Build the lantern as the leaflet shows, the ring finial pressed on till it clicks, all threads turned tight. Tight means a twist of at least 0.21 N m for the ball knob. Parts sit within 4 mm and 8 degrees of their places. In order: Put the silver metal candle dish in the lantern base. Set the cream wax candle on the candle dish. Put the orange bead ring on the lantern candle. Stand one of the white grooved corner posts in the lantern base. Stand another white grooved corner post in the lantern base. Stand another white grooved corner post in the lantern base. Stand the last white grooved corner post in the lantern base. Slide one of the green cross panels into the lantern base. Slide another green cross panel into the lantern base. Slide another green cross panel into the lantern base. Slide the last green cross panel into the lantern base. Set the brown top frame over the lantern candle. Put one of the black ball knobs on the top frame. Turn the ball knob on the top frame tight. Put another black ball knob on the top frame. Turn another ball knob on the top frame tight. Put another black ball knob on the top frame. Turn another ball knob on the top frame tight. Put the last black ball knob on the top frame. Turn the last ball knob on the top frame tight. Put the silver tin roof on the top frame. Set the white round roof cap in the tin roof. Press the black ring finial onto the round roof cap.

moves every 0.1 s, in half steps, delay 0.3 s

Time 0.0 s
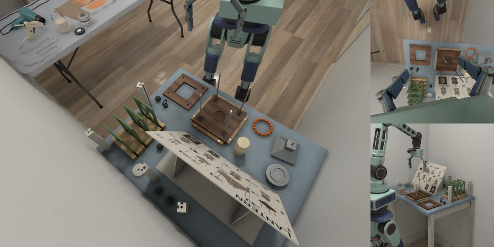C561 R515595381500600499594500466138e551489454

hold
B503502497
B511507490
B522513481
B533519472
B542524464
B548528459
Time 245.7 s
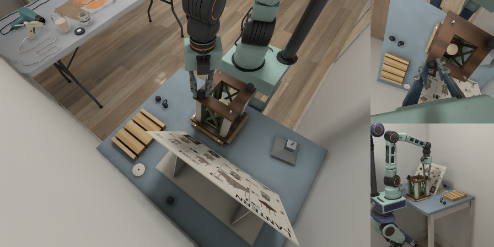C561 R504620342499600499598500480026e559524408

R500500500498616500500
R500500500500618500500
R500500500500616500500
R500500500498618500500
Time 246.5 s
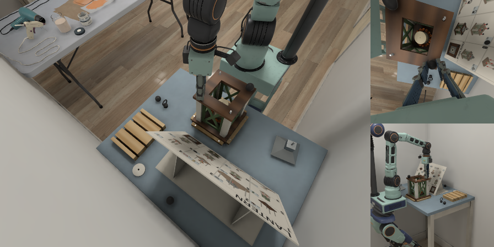C561 R505620342499600499462499408026e559524408

R500500500500568500500
hold
hold
hold
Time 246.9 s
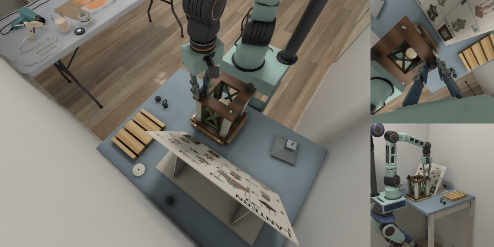C561 R504620342499600499411499455026e559524408

R500500500500452500510
R500500500500402500508
R500500500500386500500
R500500500500384500500
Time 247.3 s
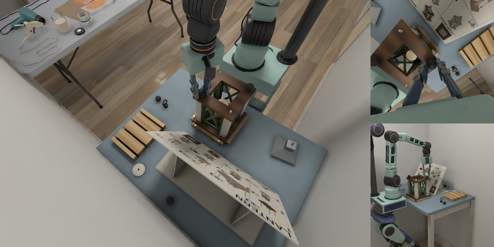C561 R504620342499600499416499446028e559524408

R500500500500384500500
R500500500500382500500
R500500502500382500500
R500500502500382500500e494500507
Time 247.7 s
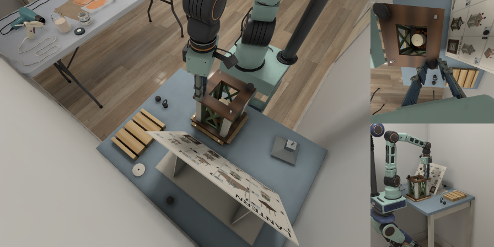C561 R505620342499600499487499401034e559524408

R500500500500384500500
R500500498500386500500
R498500500500384500500
R500500500500384500500
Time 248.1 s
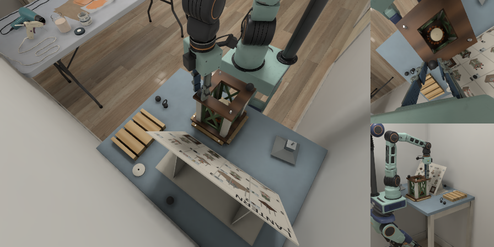C561 R505620342500600499569499428035e558524409

R500500500500384502500
R500500500500384502500
R500500500502386500500
R500500500502384500500
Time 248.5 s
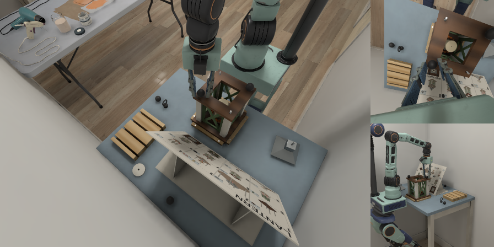C561 R504620342500600498600500508034e558524409

R500500500500384500500
R500500500500382500500
R500500500500386500500
R500500500500386500500
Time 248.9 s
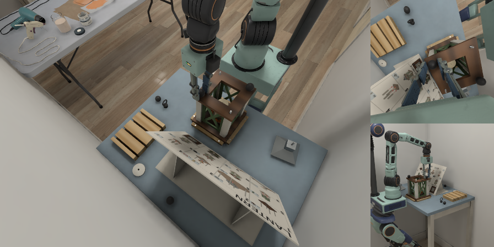C561 R504620342500600499557501582034e558524408

R500500500500382500500
R500500500500400500466
R500500500500482500500
R500500500500568500500
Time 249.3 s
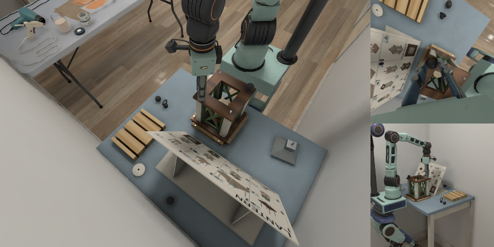C561 R504620342500600499473501596034e558524408

R500500500500610500500
R500500500500618500500
R500500500500618500500
R500500500500618500500
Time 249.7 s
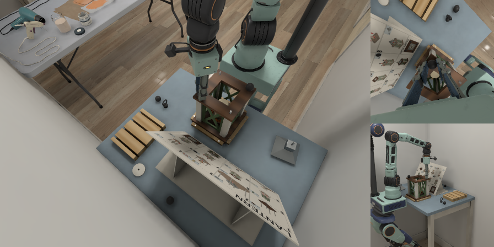C561 R504620342500600499501501600027e558524408

R500500500500618500500
R500500500500616500500
R500500500500616500500
R500500500500616500500
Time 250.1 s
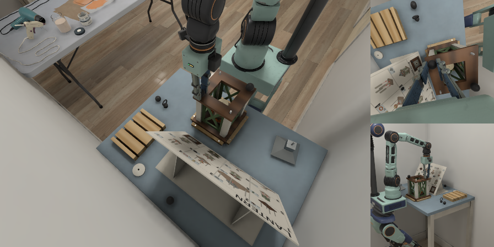C561 R504620342500600499578501562026e558524408

R500500500500616500500
R500500500500616500500
R500500500500618500500
R500500500500618500500
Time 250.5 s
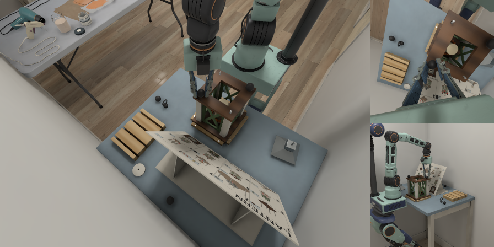C561 R504620342500600499598500480026e559524408

R500500500500618500500
R500500500500620500500
R500500500498620500500
R500500500498618500500
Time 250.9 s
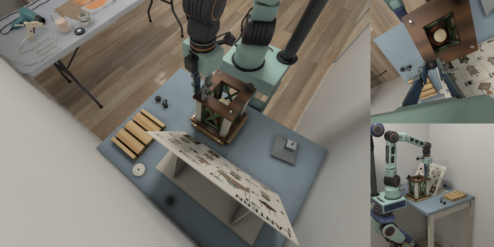C561 R504620342499600499557500418027e559524408

R500498500500618500500
R500498500500618500500
R500498500500618500500
R500500500498612500500
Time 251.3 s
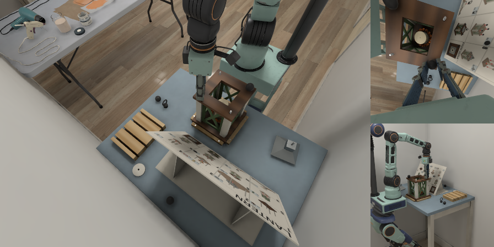C561 R505620342499600499462499408027e559524408

R500500500500570500500
hold
R500500500500504500500
hold
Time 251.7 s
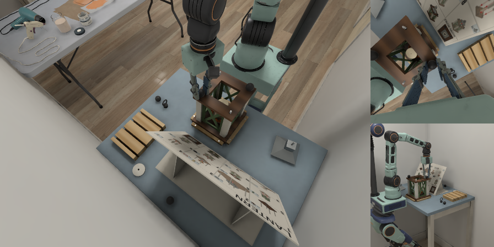C561 R504620342499600499410499457027e559524408

R500500500500502500512
hold
hold
hold
hold
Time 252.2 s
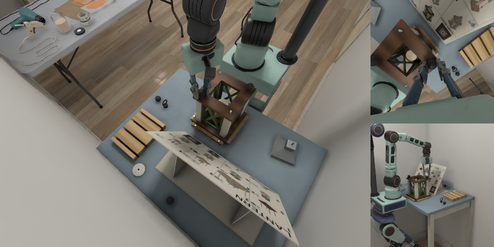C561 R504620342499600499409499459030e559524407

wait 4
R500488498
R503476495500498500500e497500512
R513462478500496500500
R522452458500494502500
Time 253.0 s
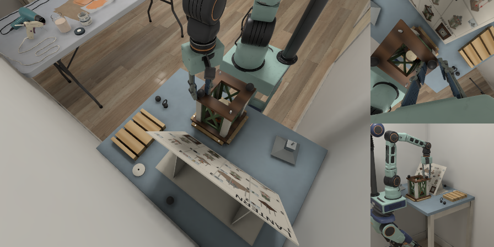C561 R505620342499600499409499459039e559524408

R531454437500492502500
R538460416500490502500
R537466404500488502500
R533470395498484501500
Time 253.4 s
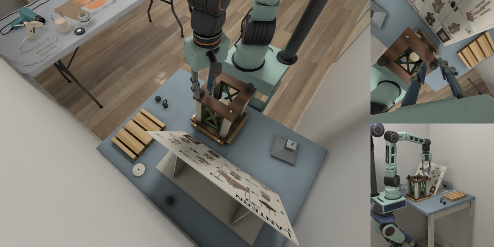C561 R507612338499600499410498456039e559524408

R523474392498482501500
R511474390498482501500
R495474390497482503500
R477474396495482503500
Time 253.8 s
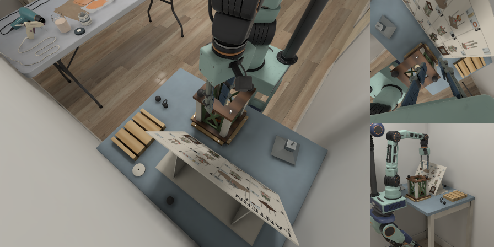C561 R516603314497600498416496446039e559526391

R460478400495482503500
R442482404495482503500
R426486411496482501500
R413494422496484501500
